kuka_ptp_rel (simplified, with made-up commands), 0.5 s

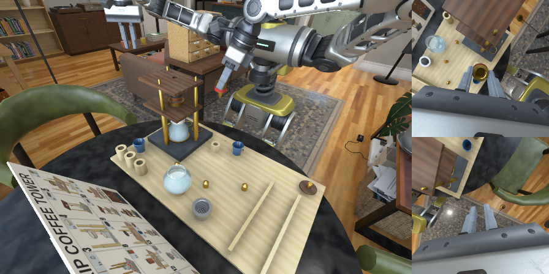R joints 127 69 -101 99 -73 112 -9, 386 -369 1104, 0 0 -100, 66 -75 0, 17. L joints 132 29 -106 123 -62 57 18, 323 3 1053, 12 -32 -94, -93 -36 0, 33. Torso joints 377. Base. Camera 792 312 1296, -61 -47 -64, -64 77 4

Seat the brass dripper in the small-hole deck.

R: PTP_REL {A1 0.07, A2 -0.03, A3 0.04, A4 -0.03, A5 0.05, A6 0.08, A7 0.03}
L: PTP_REL {A1 3.77, A2 -18.94, A3 5.72, A4 -26.88, A5 9.25, A6 9.73, A7 2.67}
L: GRIP(22.9)
